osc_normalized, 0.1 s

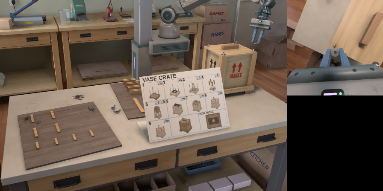R 338 -605 319, -29 -17 -94, -50 86 0, 23. Base. Camera -838 -1981 776, 30 85 -44, 94 -33 1

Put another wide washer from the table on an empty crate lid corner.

[-0.025, -0.019, -0.035, 0.000, 0.000, 0.000, 0.67, 0.000, 0.000, 0.000]
